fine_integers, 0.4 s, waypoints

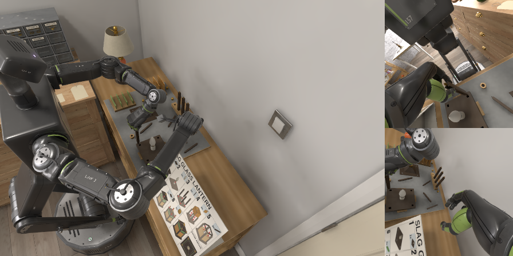R 523 -262 342, 0 1 -100, 65 76 0, 41, tips 15 19 124, 24 75 126, 6 75 125, -10 41 65, -22 39 59. L 372 -25 199, -3 8 -100, 100 1 -3, 2, tips 16 -34 124, 17 -58 125, 6 -45 63, -10 -43 56, -20 -38 54. Base. Camera 192 -756 1130, 36 51 -78, 86 -50 8
52326,-26172,34152,-10818,-29421,-118,4100,1497,1873,12431,2415,7465,12561,616,7480,12511,-979,4066,6550,-2175,3917,5920,37226,-2470,19867,-21512,-21805,-606,236,1581,-3412,12387,1667,-5778,12535,647,-4519,6264,-1004,-4306,5627,-2028,-3811,5364,0,0,0

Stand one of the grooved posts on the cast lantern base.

52301,-26132,34273,-10817,-29429,-128,4135,1449,1885,12435,2420,7540,12559,614,7485,12508,-980,4069,6564,-2105,3927,5840,37191,-2461,19665,-21517,-21840,-584,0,1756,-4549,12042,1814,-4649,12133,643,-4534,6307,-1020,-4321,5575,-1950,-3811,5401,1,-3,0
